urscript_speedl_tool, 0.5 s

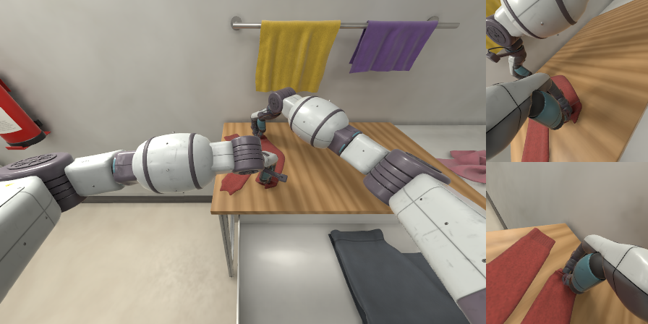R 79 495 747, 1 100 0, -49 1 87, 0, tips 22 53 150, 27 71 154, 6 66 152. L 84 492 439, 3 100 6, -44 7 -90, 0, tips 21 -59 149, 28 -69 154, 6 -61 151. Base. Head 0 42. Camera 672, 0 67 74, 100 0 0

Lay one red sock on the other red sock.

speedl(in_tool([0.003, 0.002, -0.046, 0.00, 0.00, 0.00]), a=5) # right
rq_move(255) # right
set_thumb([0.000, 0.000, 0.000]) # right
set_index([0.000, 0.000, 0.000]) # right
set_middle([0.000, 0.000, 0.000]) # right
speedl(in_tool([-0.005, -0.002, -0.047, 0.00, 0.00, 0.00]), a=5) # left
rq_move(255) # left
set_thumb([0.000, 0.000, 0.000]) # left
set_index([0.000, 0.000, 0.000]) # left
set_middle([0.000, 0.000, 0.000]) # left
set_base([0.000, 0.000, 0.000])
set_head([0.00, 0.00])
